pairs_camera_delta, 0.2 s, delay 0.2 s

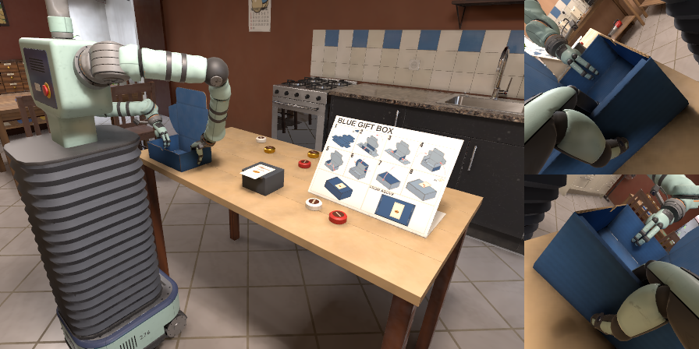R -285 -59 1402, -11 87 49, -75 -39 53, 7, tips 15 27 104, 22 47 106, 4 47 105. L -473 -138 1539, 9 94 33, -75 -15 65, 7, tips 13 -31 103, 16 -50 104, 3 -50 104. Base. Camera 545, 1 -91 -41

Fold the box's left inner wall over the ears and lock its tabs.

R: position x=+0 y=+0 z=+0 rotation rx=+0.0 ry=-0.1 rz=+0.0 grip=+18 thumb thumb_x=-1 thumb_y=-9 thumb_z=+0 index index_x=+0 index_y=+13 index_z=-1 middle middle_x=+0 middle_y=+11 middle_z=+0 | L: position x=+0 y=+21 z=+11 rotation rx=-2.4 ry=+1.0 rz=-2.2 grip=+16 thumb thumb_x=+0 thumb_y=+10 thumb_z=+1 index index_x=+1 index_y=-9 index_z=+0 middle middle_x=+0 middle_y=-8 middle_z=+1
